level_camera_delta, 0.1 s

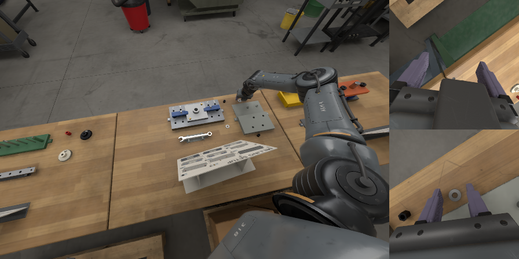R 340 751 640, 6 93 37, 99 0 -15, 46. L -458 656 -261, -34 94 6, -81 -32 50, 94. Base. Head -41 63. Camera 777, 0 89 45, 100 0 0

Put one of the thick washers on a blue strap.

R501508503500500500500 L500500500 B500500500 E501500
